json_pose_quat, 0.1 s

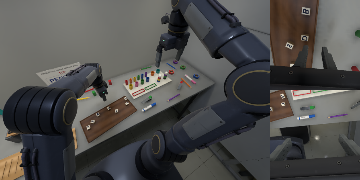R 336 -365 377, 0 0 -100, 0 -100 0, 110. L 484 -32 115, 0 1 -100, 98 18 0, 31. Base. Camera 41 -37 648, 58 -30 -76, -46 -89 0
{"right": {"position": [0.336, -0.365, 0.377], "rotation": [0.001, -1.000, 0.001, 0.001], "gripper": 0.110}, "left": {"position": [0.484, -0.032, 0.115], "rotation": [0.001, -0.641, -0.767, -0.002], "gripper": 0.031}, "base": [0.000, 0.000, 0.000]}

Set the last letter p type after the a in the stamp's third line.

{"right": {"position": [0.336, -0.366, 0.377], "rotation": [0.001, -1.000, 0.001, 0.000]}, "left": {"position": [0.480, -0.092, 0.102], "rotation": [0.001, -0.631, -0.776, 0.002]}}
